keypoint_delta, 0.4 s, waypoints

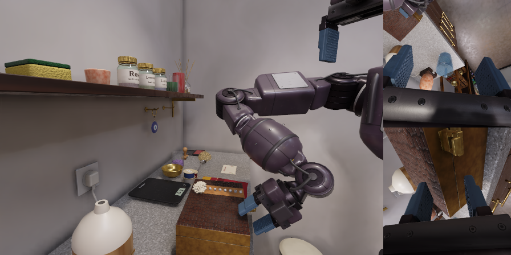R 150 292 415, -74 65 16, 64 76 -13, 49. L 266 -80 290, 0 100 0, 47 0 -88, 94. Camera 390, 0 15 99, 100 -1 0

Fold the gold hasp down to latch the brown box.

R521462525519530511532517509 L500500500
